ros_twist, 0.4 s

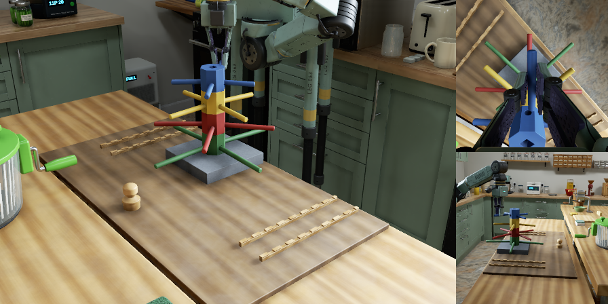R 612 21 249, 0 0 -100, -31 95 0, 11. Base. Camera 1832 561 621, -83 -35 -43, -39 92 -1

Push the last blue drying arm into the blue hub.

twist: {linear: {x: 0.003, y: -0.010, z: -0.015}, angular: {x: 0.00, y: 0.00, z: -0.03}}
gripper: {position: 0.006}
cmd_vel: {linear: {x: 0.000, y: 0.000}, angular: {z: 0.000}}
